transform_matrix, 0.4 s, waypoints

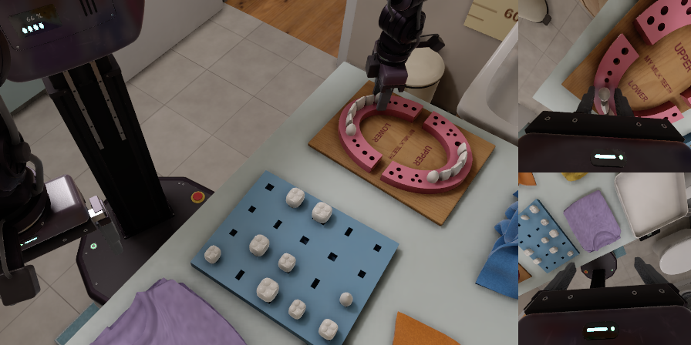R 488 -133 331, 1 1 -100, 1 -100 -1, 110. L 263 549 45, 0 0 -100, 89 -45 0, 36. Base. Camera 788 -42 831, -50 27 -82, 49 87 -1
right matrix: 1.000 0.006 0.006 0.488 0.006 -1.000 0.006 -0.133 0.006 -0.006 -1.000 0.331; gripper: 0.110
left matrix: 0.450 0.893 -0.001 0.263 0.893 -0.450 0.003 0.549 0.002 -0.002 -1.000 0.045; gripper: 0.036
base: 0.000 0.000 0.000

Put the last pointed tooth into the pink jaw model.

right matrix: 1.000 0.005 0.006 0.488 0.005 -1.000 0.006 -0.133 0.006 -0.006 -1.000 0.332
left matrix: 0.435 0.901 0.001 0.267 0.901 -0.435 0.004 0.545 0.004 -0.001 -1.000 0.079
